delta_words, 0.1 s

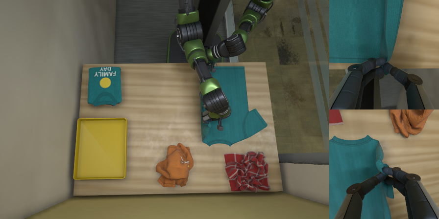R 219 974 172, -21 97 -14, -98 -22 0, 0, tips 0 -5 142, 12 6 144, -12 7 144. L 215 1029 475, -15 99 0, -99 -15 -1, 0, tips 0 6 142, 12 -6 144, -12 -6 144. Base. Camera 1093, 1 97 22, 100 -1 0

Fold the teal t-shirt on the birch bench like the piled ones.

R right 12 down 5 tipnear 1 tipleft 2t500515492i500488495m500489494 L right 5 down 3 tipleft 2t500485492i500511495m500511495
